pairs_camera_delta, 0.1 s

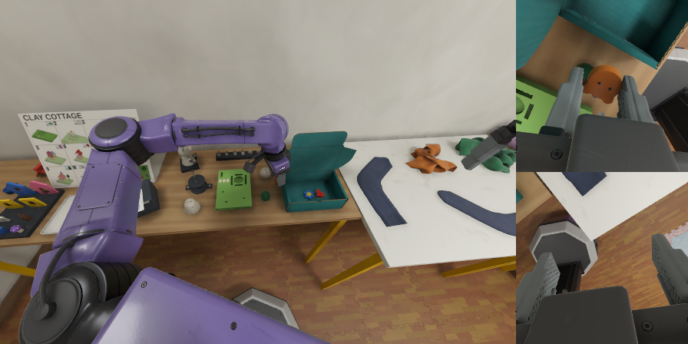R 517 -9 368, 0 65 76, 95 24 -21, 94. L 69 19 599, 17 59 79, 38 69 -61, 37. Base. Head 18 49. Camera 1404, 0 -65 -76

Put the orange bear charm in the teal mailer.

R: position x=+0 y=+0 z=+0 rotation rx=+0.0 ry=+0.0 rz=+0.1 | L: position x=+77 y=+8 z=+11 rotation rx=+1.0 ry=+5.3 rz=+4.7 grip=-11 | base forward=+0 left=+0 turn_left=+0.0
